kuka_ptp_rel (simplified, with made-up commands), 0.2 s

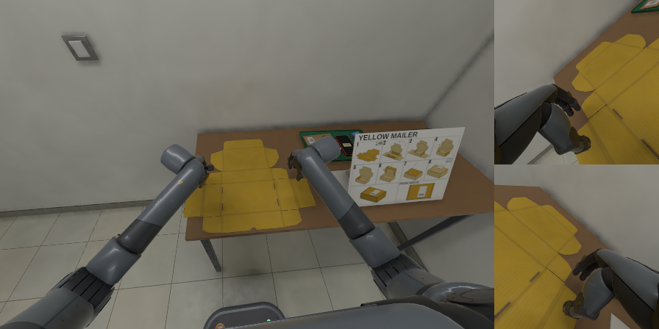R joints 12 27 -15 100 19 -73 20, 589 -265 846, -9 0 -100, 100 4 -9, 52, tips 17 13 123, 27 81 124, 6 81 124, -16 82 121. L joints 23 23 -34 96 14 -74 37, 599 117 850, -9 0 -100, -99 9 9, 52, tips 17 -13 124, 27 -81 125, 6 -81 125, -16 -82 121. Torso joints 693. Base. Head -7 49. Camera 128 -9 1445, 66 -8 -75, -12 -99 0

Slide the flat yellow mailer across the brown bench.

R: PTP_REL {A1 2.27, A2 -0.70, A3 -0.24, A4 -7.63, A5 -0.11, A6 2.65, A7 0.39}
R: GRIP(52.1)
L: PTP_REL {A1 1.00, A2 -0.53, A3 0.48, A4 -6.23, A5 1.03, A6 2.70, A7 -0.23}
L: GRIP(52.3)
